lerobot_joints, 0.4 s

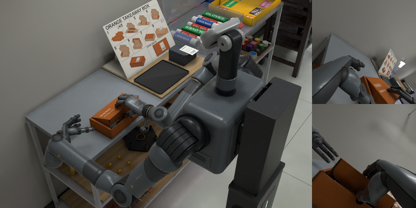R joints 52 44 -95 108 -36 -82 115, 560 -26 886, 73 2 -69, 69 2 73, 35, tips 17 22 123, 26 73 125, 6 73 124, -15 72 120. L joints 22 21 5 77 94 -71 18, 622 148 894, -22 -97 -11, -97 20 15, 96, tips 16 12 122, 29 -105 124, 6 -106 125, -18 -106 121. Torso joints 637. Base. Camera -379 865 2002, 49 -59 -65, -78 -62 -2
{"right_j1.pos": 51.5, "right_j2.pos": 44.2, "right_j3.pos": -94.8, "right_j4.pos": 108.1, "right_j5.pos": -35.6, "right_j6.pos": -81.7, "right_j7.pos": 115.3, "right_grip.pos": 36, "right_thumb_x.pos": 16.6, "right_thumb_y.pos": 21.5, "right_thumb_z.pos": 123.4, "right_index_x.pos": 25.9, "right_index_y.pos": 72.7, "right_index_z.pos": 124.6, "right_middle_x.pos": 5.6, "right_middle_y.pos": 73.2, "right_middle_z.pos": 124.3, "right_ring_x.pos": -14.8, "right_ring_y.pos": 71.6, "right_ring_z.pos": 120.4, "left_j1.pos": 21.6, "left_j2.pos": 20.7, "left_j3.pos": 4.7, "left_j4.pos": 77.1, "left_j5.pos": 94.0, "left_j6.pos": -70.6, "left_j7.pos": 18.1, "left_grip.pos": 100, "left_thumb_x.pos": 16.4, "left_thumb_y.pos": 11.9, "left_thumb_z.pos": 122.1, "left_index_x.pos": 29.0, "left_index_y.pos": -105.2, "left_index_z.pos": 123.7, "left_middle_x.pos": 5.6, "left_middle_y.pos": -106.2, "left_middle_z.pos": 124.8, "left_ring_x.pos": -17.9, "left_ring_y.pos": -106.0, "left_ring_z.pos": 120.9, "t1.pos": 636.6, "forward.pos": 0.0, "left.pos": 0.0, "turn_left.pos": 0.0}

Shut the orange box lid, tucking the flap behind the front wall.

{"right_j1.pos": 52.1, "right_j2.pos": 46.1, "right_j3.pos": -91.6, "right_j4.pos": 112.7, "right_j5.pos": -25.0, "right_j6.pos": -78.9, "right_j7.pos": 109.9, "right_grip.pos": 39, "right_thumb_x.pos": 16.6, "right_thumb_y.pos": 20.5, "right_thumb_z.pos": 123.5, "right_index_x.pos": 25.9, "right_index_y.pos": 74.9, "right_index_z.pos": 124.6, "right_middle_x.pos": 5.6, "right_middle_y.pos": 75.2, "right_middle_z.pos": 124.4, "right_ring_x.pos": -14.8, "right_ring_y.pos": 73.7, "right_ring_z.pos": 120.4, "left_j1.pos": 21.7, "left_j2.pos": 20.6, "left_j3.pos": 4.7, "left_j4.pos": 76.9, "left_j5.pos": 94.0, "left_j6.pos": -70.6, "left_j7.pos": 18.0, "left_grip.pos": 100, "left_thumb_x.pos": 16.8, "left_thumb_y.pos": 11.7, "left_thumb_z.pos": 122.7, "left_index_x.pos": 28.6, "left_index_y.pos": -105.3, "left_index_z.pos": 123.7, "left_middle_x.pos": 5.6, "left_middle_y.pos": -106.3, "left_middle_z.pos": 124.8, "left_ring_x.pos": -17.6, "left_ring_y.pos": -105.3, "left_ring_z.pos": 121.7, "t1.pos": 636.5, "forward.pos": 0.0, "left.pos": 0.0, "turn_left.pos": 0.0}
